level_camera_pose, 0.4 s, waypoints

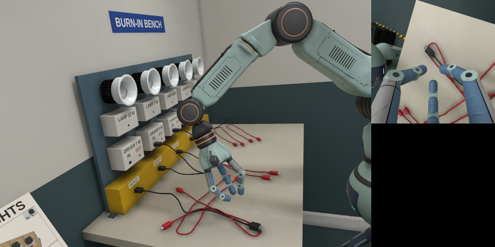R 81 402 673, 35 90 -25, -78 43 45, 29, tips 0 -22 147, 20 11 147, -19 11 147. Base. Camera 1298, -3 27 96, 99 13 0
R520600418535590475422543545029t500500500i500500500m500500500 B500500500

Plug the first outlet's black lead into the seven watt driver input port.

R524605416541582460440558555029
